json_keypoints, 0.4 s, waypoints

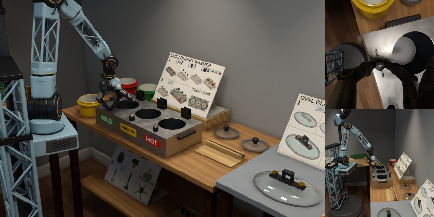R 448 221 142, 4 20 -98, 100 2 4, 20, tips 0 -22 175, 30 126 156, 0 21 177, -30 126 156. Base. Camera -287 -1910 1066, 41 82 -39, 90 -44 0
{"arm": {"points": [443.1, 196.2, 259.0, 427.7, 220.2, 140.8, 468.0, 220.9, 142.5], "thumb": [0.0, -22.1, 174.7], "index": [30.3, 126.2, 155.6], "middle": [0.0, 21.5, 177.0], "ring": [-30.3, 126.1, 155.6]}, "base": [0.0, 0.0, 0.000]}

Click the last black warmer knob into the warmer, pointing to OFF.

{"arm": {"points": [443.2, 196.2, 251.0, 434.9, 220.4, 133.1, 460.8, 220.8, 134.2], "thumb": [0.0, 7.1, 161.1], "index": [30.3, 126.2, 155.7], "middle": [0.0, -22.7, 153.0], "ring": [-30.3, 126.1, 155.7]}, "base": [0.6, 0.0, 0.000]}
